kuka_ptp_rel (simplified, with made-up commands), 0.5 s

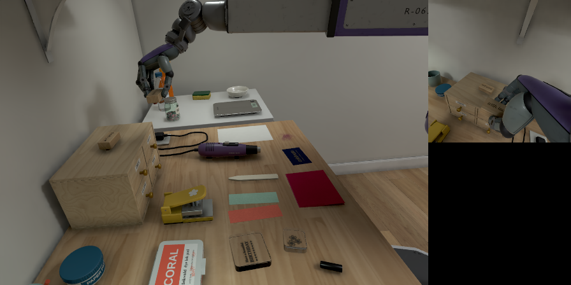R joints -25 93 213 37 -62 -19, 700 445 259, -26 35 -90, 73 69 6, 27, tips 15 23 122, 21 66 123, 4 65 123, -13 63 120, -27 62 108. Torso joints 655. Camera 121 802 443, 64 -61 -47, -72 -68 -9

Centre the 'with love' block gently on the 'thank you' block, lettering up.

PTP_REL {A1 -5.27, A2 -1.83, A3 76.6, A4 -2.40, A5 4.88, A6 4.11}
GRIP(12.3)
